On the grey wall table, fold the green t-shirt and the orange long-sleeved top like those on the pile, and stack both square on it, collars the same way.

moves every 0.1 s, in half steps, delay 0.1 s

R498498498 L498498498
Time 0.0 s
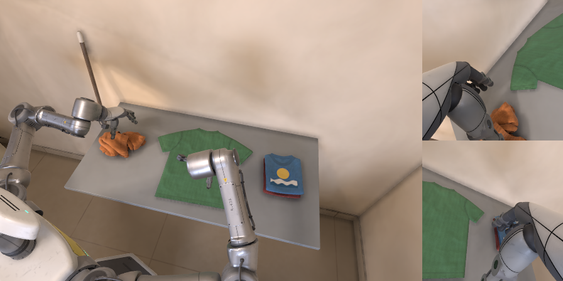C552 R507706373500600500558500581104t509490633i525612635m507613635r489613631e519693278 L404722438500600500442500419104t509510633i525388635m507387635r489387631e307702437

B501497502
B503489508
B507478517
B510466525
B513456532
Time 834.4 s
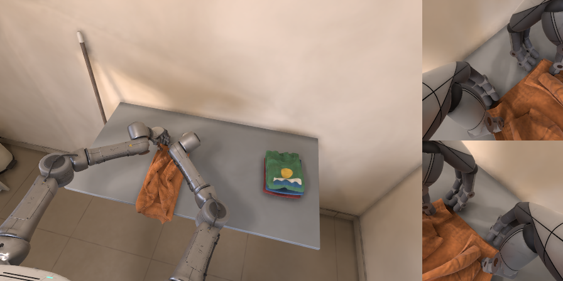C552 R470772447489599499499501600030t515527634i525574636m506574635r489575631e503725337 L441772453508599494454499411030t515472634i525426636m507426636r489426631e359707374

R498506498t500501500i500498500m500499500r500498500 Lt500499501i500502500m500501500r500501500
Rt500504499r500495500 L500508496t500497499i500504499m500502499r500505500
R498506496t500501500m500499500r500499500 L498508496t500499500i500503500m500502500r500501500
R500506494t500503500i500498500m500499500r500498500 L498508494t500498500i500502500m500501500r500503500
R500506494t501512498i499493498m500496499r500496500 L498506494t501490498i499505499m500503499r500505500
Rt502523493i499487496m500493497r500495500 L498506494t502479494i499511496m500506497
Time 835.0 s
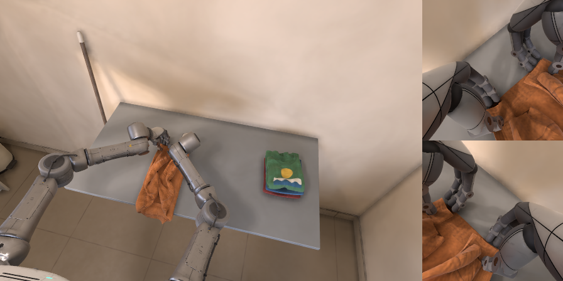C552 R469772446489599499499501600026t515530634i525571636m506572635r489572631e503726337 L440772453508599494454499411025t515470634i525430636m507428635r489429631e358707374

R500506496t503532487i498482493m500490496r500495500 L498508494t503471489i498516494m500509496
R500504496t502525489i499486495m500492497r500497500 Lt502478492i499512496m500507498r500502500
R498500492t500515494m500494499r500497500 L498502494t500485494i499509497m500505499r500502500
R498502492t500514494 L496502492t500486495i499510497m500504500r500502500
R500504492t500515493i498488496m500495499r500497500 L496504492t500487495i499511497r500504500
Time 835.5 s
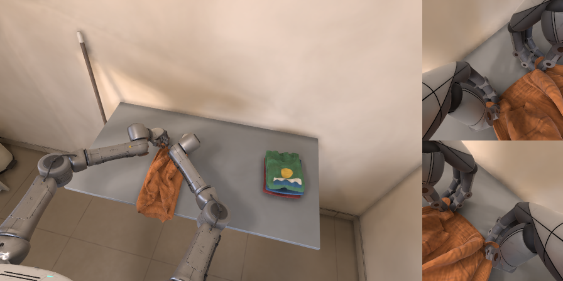C552 R469773445489599500499500600000t519548629i525563633m507564633r489565631e504727336 L440773452509599495454499411000t519452629i524437633m507436633r489435631e357707374

Rt500513494r500497500 L496504494t500489496m499504500
R500504494t500512495i498488497m500495499r500497500 L498504494t500490497i499511497r500504500
R500504492t500512495r500497500 L498506492t500492497i499510497
R500506492t501515494i499487496m499495499 L496506492500500500500t500492497m500504499r500503500
Rt501515494i499487495r500498500 Lt500493497
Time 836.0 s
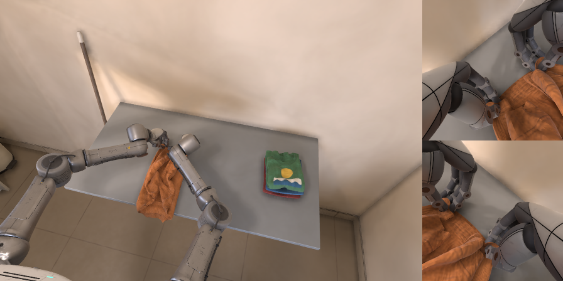C552 R469773445489599500498500600000t518547630i524562634m507562633r489561631e505727335 L440773451509599495454500411000t519451630i525438635m506438634r489440631e355708374

R502506494t501518492i498485494m499494498r500498500 L496508494t500490496i498511496m500504499
R502508492t501518492m500493498r500498500 L498508494t500487495i497513496m500505499
R502508492t501520490i497483493 L498508492t501483492i497515494m500506498
R500508492t502522489i497482493m500492497r500499500 L496508492t502478489i497518492m500508497r500501500
R500508492t502523488i497481492r500499500 Lt502477488i497519492m500508497
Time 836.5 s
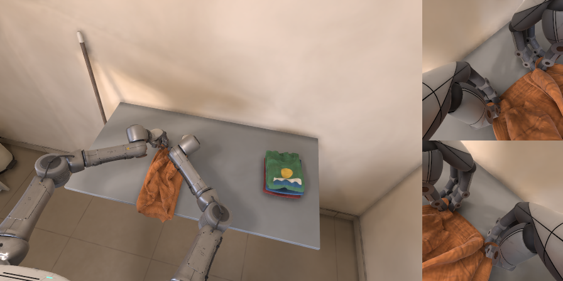C552 R469773444489599500498500600000t519548630i525562635m506561634r489558631e505728335 L439773451509599495454500411000t519451631i525438635m506439634r489441631e355708374

Rt502523488m500491497 L496508494t502477488
R502508492t502523488r500499500 L496508494t502476488r500501500
Rt502523488i497480492 L496508494t502476487i497520491m499508496
Rt502524488r500499500 Lt502476487m499509496r500501500
R500506496t502524488 Lt502476487i497521491r500501500
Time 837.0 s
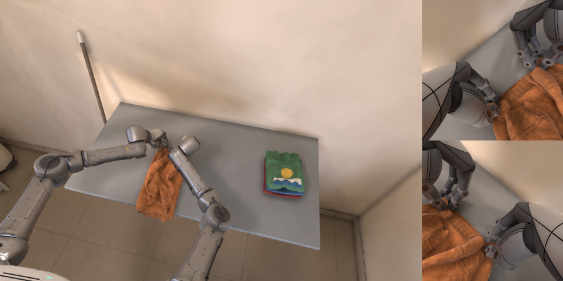C552 R469773443489599500499500600000t519549630i527559635m507561634r489557631e506728334 L439773450509599495454500411000t519451631i524438635m506440634r489443631e354708374

Rt502524487m499490496r500499500 Lt502476487
Rt502524487r500498500 Lt502476487
Rt502524487i494482492m499489496 Lt502476487
Rt502524487 Lt502476487
Rt502525487 Lt502476487
Rt502525487 Lt502476487
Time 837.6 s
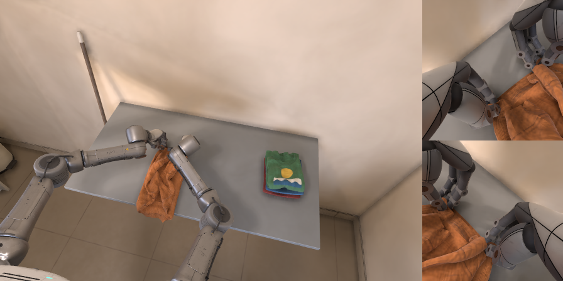C552 R469773443489599500498500600000t519550631i529557634m506561635r489555631e506728334 L439773450509599495454500411000t519451631i520438635m506441634r489443631e354708374

Rt502525487 Lt502476487
R500504496t502525487m500489496 L498504496t502476487
R500484494502500500500t502525487r500499500 L498484494502498498500t502476487
R498462492506502500500t502525487 L498460492506498496500t502476487
R499446488508502498500t502525487m499488495 L499444488508498496500t502475487
R499442482510500499500t502525487i493484493r500499500 L497442482508498496500t501482492i503517494m500505498
R497440476512500501500t502522489i493485494 L497442476508498494500t500490496i504513496m501503499
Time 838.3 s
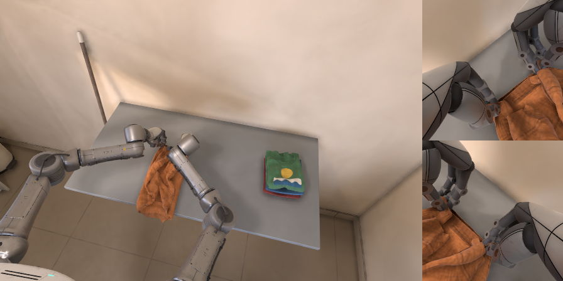C552 R469767442490599503499497600000t519551631i528556634m507561636r489554631e509727333 L439766449511599499455504411000t519451631i519438635m506441634r489443631e349705374

R498442474512500501500t501517492i494487495m500490495r500499500 L496442474510498495500t500492497i503512496e468480498
R494442468512500501500t502521490i495483493m500489495r500499500 L494442468512500495500t500488495i499514495m500504499r500501500
R492444463512500501500t502524487i496480491m500488494 L492444461512500495500t501484493i497516494m500506498
R490446457512500501500t503526486i496479490m499487494 L491448455510498495500t502480491i497517493m500507497
R491450451514500501500t503526486i497478490 L491448451510498493500t502477488i497519491m500507496
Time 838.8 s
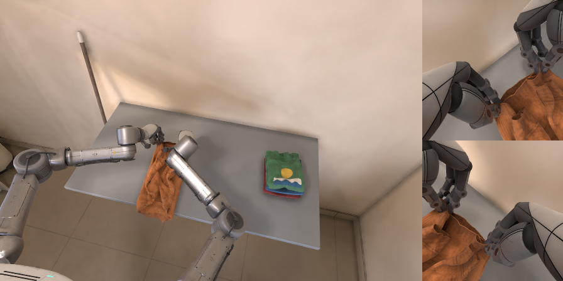C552 R468751436490598515499485599000t519551632i524559636m507560636r489553631e518727328 L438751442516598509457515411000t518452631i524439636m506441634r489444631e339701374

R491454447514500501500t503526485i494479490r500499500e531504476 L489454447510500493500t503473486i497521490m499508496r500501500
R489458445512500501500t503526485i493482491 L487460443512500495500t503474486m499509496
R487462441512500501500t503526485i495478489 L488464439512498495500t503474486
R487468441512500499500t503526485 L487468441510498495500t503474486e472500492
R492480461508500500500t503525486i494480490 L492480463506500496500t503474486e482496495
